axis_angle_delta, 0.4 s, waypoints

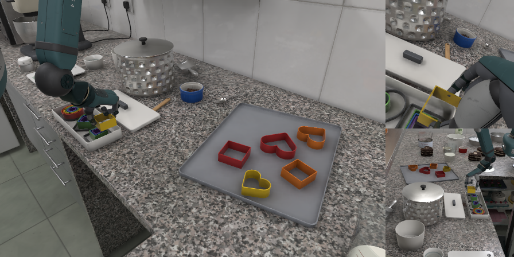R 331 214 77, -4 37 -93, 99 12 0, 30, tips 15 15 124, 15 76 125, 6 43 68. Base. Camera 190 -519 498, 43 71 -56, 84 -53 -3

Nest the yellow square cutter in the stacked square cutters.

position: -2.3 1.4 -1.4; rotation: 0.03 0.02 1.00 3.9; gripper: 1.5; thumb: 0.1 0.4 0.0; index: 0.0 -0.5 0.0; middle: 0.0 0.0 0.1
